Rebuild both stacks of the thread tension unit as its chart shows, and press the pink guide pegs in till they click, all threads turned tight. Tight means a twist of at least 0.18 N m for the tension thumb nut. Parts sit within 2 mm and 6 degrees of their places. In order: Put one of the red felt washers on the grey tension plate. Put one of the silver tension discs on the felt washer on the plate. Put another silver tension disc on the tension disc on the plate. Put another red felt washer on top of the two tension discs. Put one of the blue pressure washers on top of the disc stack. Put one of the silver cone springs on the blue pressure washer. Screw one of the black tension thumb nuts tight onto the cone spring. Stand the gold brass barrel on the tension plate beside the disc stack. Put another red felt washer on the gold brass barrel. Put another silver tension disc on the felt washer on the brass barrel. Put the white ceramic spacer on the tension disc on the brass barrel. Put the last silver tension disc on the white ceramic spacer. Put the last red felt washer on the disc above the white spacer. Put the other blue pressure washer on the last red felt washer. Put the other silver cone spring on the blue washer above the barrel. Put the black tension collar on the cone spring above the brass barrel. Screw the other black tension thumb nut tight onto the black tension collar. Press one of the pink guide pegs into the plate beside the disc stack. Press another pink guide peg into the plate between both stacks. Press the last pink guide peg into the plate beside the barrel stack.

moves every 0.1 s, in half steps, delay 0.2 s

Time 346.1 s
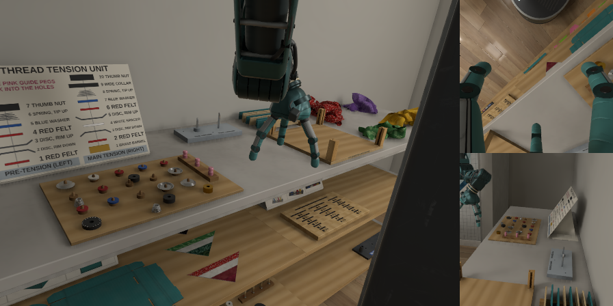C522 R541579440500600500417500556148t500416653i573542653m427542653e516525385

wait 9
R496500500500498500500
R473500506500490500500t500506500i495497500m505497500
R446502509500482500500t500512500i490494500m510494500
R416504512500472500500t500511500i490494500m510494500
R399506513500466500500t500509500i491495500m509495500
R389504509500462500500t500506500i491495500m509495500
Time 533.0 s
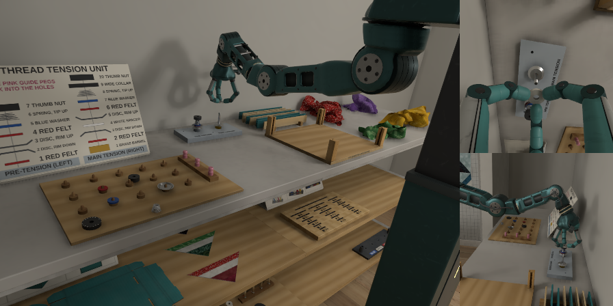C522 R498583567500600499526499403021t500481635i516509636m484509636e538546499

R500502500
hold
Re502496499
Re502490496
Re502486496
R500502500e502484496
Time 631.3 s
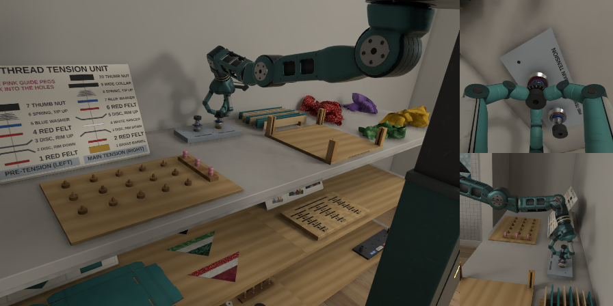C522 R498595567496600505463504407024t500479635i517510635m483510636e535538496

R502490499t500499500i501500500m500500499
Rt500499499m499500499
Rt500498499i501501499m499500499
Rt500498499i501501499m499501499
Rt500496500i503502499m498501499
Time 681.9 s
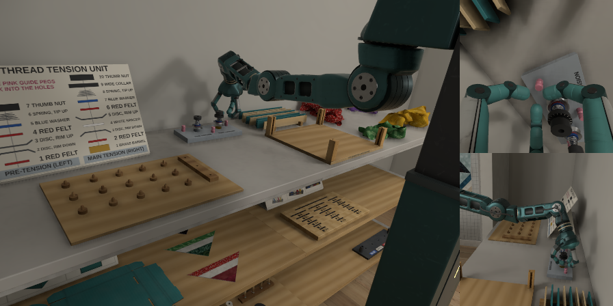C522 R505596578494599510467508406023t500480636i517510636m483510636e539550501

R511414479493500497500
R519430465489500493500
R521458462486500492500
R518482464486500492500
R511496479490500494500
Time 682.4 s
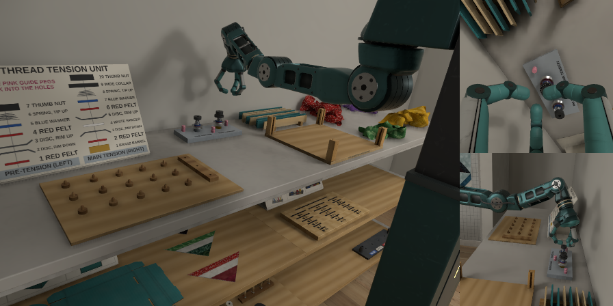C522 R508573574497600506467504406023t500480636i517510636m483510636e538540502

hold
R502502499
hold
hold
hold
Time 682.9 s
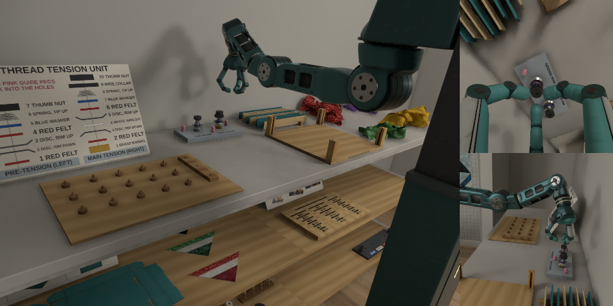C522 R510573570500600500467500406023t500480636i517510636m483510636e538540502

hold
hold
hold
hold
hold
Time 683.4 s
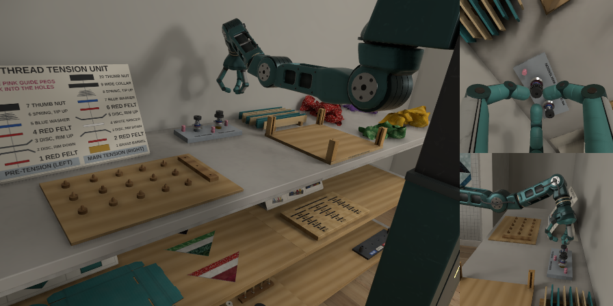C522 R510573570500600500467500406023t500480636i517510636m483510636e538540502

hold
hold
hold
hold
hold
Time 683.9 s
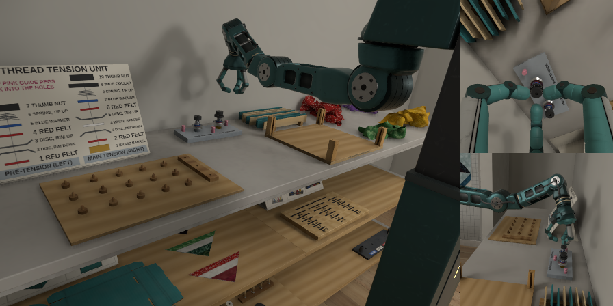C522 R510573570500600500467500406023t500480636i517510636m483510636e538540502

done
